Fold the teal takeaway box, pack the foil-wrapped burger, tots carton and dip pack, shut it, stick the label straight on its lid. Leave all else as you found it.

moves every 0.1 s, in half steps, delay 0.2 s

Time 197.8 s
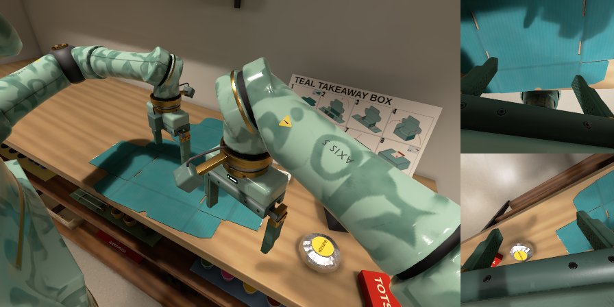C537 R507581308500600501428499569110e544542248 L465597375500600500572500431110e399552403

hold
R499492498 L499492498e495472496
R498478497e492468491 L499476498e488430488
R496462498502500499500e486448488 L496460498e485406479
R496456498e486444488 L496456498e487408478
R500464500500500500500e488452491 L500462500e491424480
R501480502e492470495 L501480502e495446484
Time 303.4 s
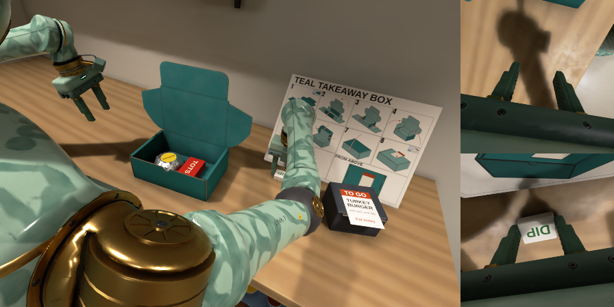C537 R550627389500600500592500460050e535586320 L408588405522597510465517408051e328553383

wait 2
R499490498
R499476498
R500436500500516500500
R499390498500540500500
R490370487500556500500e547410489
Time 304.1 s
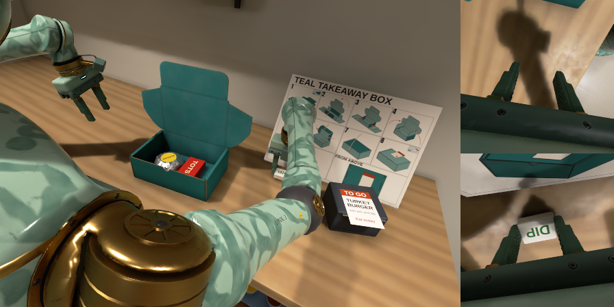C537 R549621389500600500590500456050e536583320 L408588405522597510465517408051e328553383

R476376468500560500500e561396466
R452412435499560503500e562420440
R427458408498560504500
R402488416498560504500
R381498445496560505500
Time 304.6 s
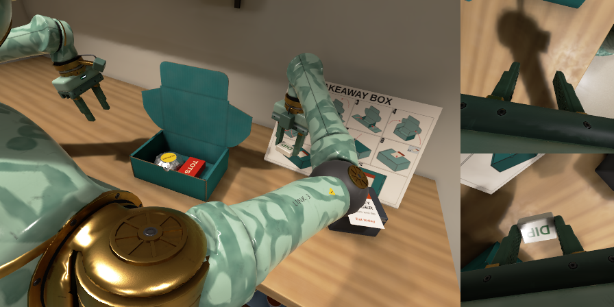C537 R540595377501600502554501416050e551563309 L408588405522597510465517408051e328553383

R372500492495560503500
R372500531497560502500
R384498547498552501500
R401498545499546503500e451482571
R416502538501540502500e454490560
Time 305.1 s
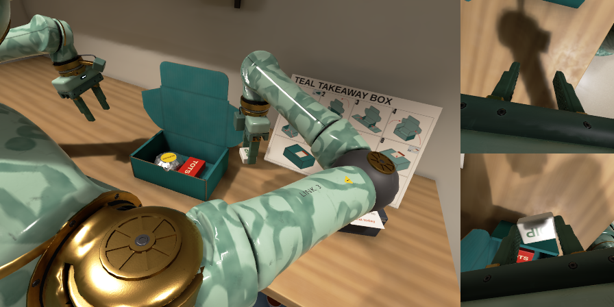C537 R508595376501600500503500400050e546555317 L408588405522597510465517408051e328553384

R425508535501536502500e456492551
R440526528501534502500e463506540
R462546518501532502500
R479542508501522502500
R494518501500510500500
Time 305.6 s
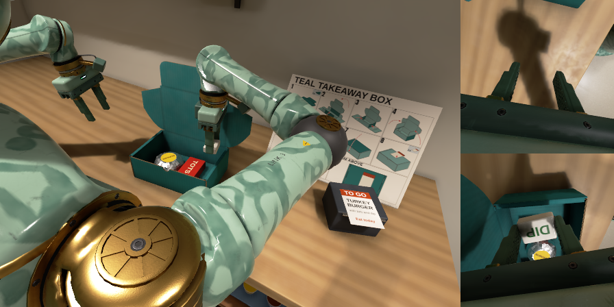C537 R490601384500600500469500405050e536555329 L408588405522597510465517408051e328553384

hold
hold
R502520499503500501500
R502542499
R501558497
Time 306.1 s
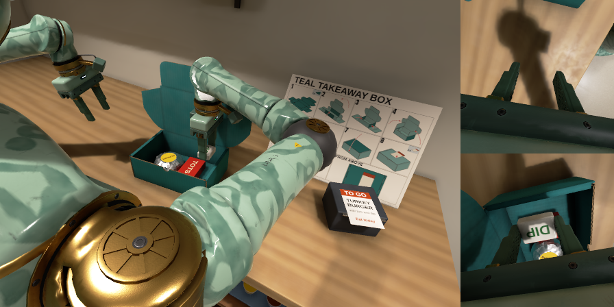C537 R490603385500600500464500407050e535557329 L408588405522597510465517408051e328553383

R499566498
R499570498
R499566498
R499552498
R499532498
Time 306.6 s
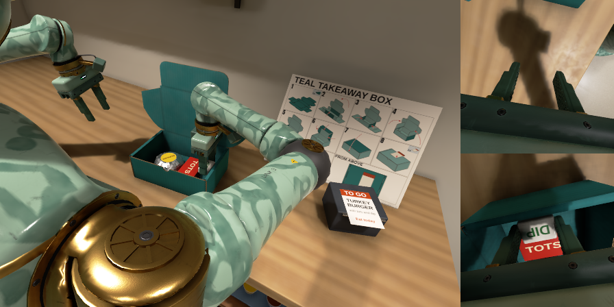C537 R490621384500600500464500407050e535569328 L408588405522597510465517408051e328553384

R499514498
hold
hold
R500500500
hold
hold
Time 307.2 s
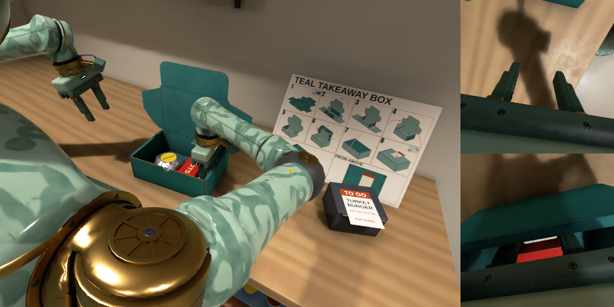C537 R490627384500600500464501407050e534572327 L408588405522597510465517408051e328553383

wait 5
R500500500500500500514 L500500500500500500460
L500500500500500500460
L499498498500500500467
L499498498
R499496498
R497466495
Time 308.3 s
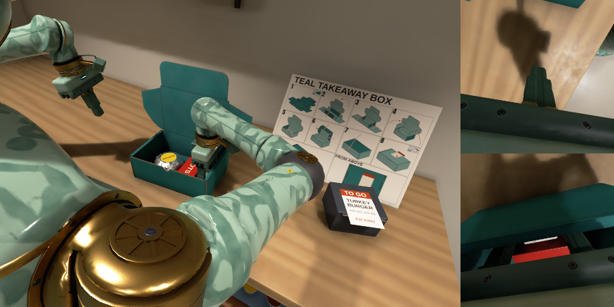C537 R490627385500600500464500407064e534572327 L408588405522597510465517408000e328553383

R495418491
R492386491
R489376490
R490372487 L500466500
R492374486 L500414500
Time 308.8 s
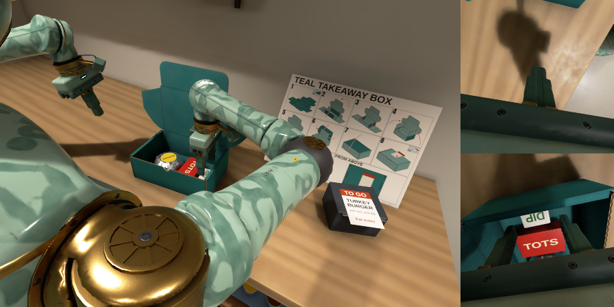C537 R488605383500600501464501407064e536557329 L408588405522597510465517408000e328553383

R512388472498496501500 L502380499
R542412452499488503500 L502372499
R574434461500480504500e543480447 L513374499500500500500
R598450493501474506500 L529380502
R600464516500476504500 L559408509501500502500
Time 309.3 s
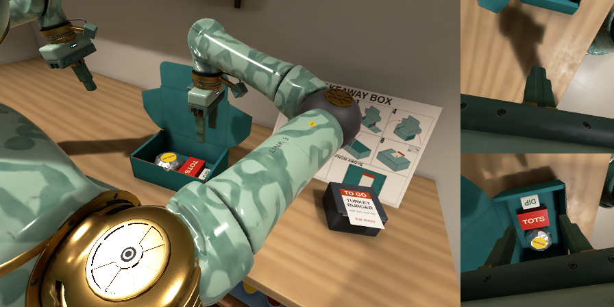C537 R496578375498600502472501404064e542540321 L409559405522597510465517408000e333538385

R582476521501480502500 L594450514503498505500
R570484524503482501500 L616480515505498509500
R565492527502484503500 L624494513506498510500
R560506532502484503500 L625500515506498510500
R552522537503484501500 L623502516506498510500
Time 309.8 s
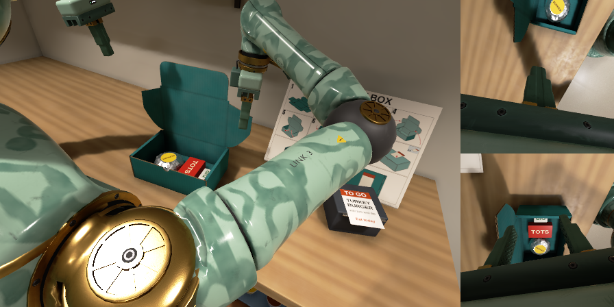C537 R516572381495600502490501401064e545542317 L430545409517598511465517408000e361523391

R545538541504484500500 L625502515506498510500
R541550546505484501500 L626500516508498509500
R529542534504486502500 L594502510
R513520513 L541504503504500502500
hold
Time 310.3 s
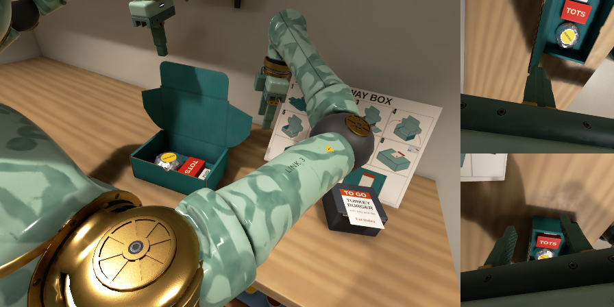C537 R530582392491600503506503400064e542551323 L465546414506599515464516408000e397519385

hold
hold
hold
R500500500
R499500498 L501498497
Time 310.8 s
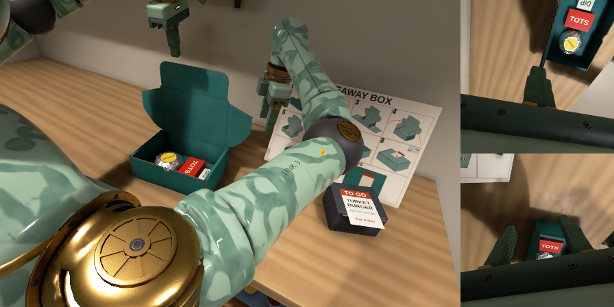C537 R530582392491600503507504400064e542552323 L466546414506598516464517408000e399520385

hold
R502500499
hold
hold
R495498499500500500460 L501512497
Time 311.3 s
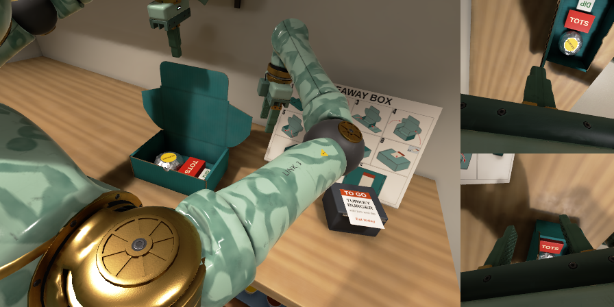C537 R530582392491600503507504400064e542552323 L466546414506598516464517408000e399520385

R492498498500502500460 L501524495
R490498499499502498460 L499528494
R491498501499500498477 L495524487
R493498500 L489514474
L483514464
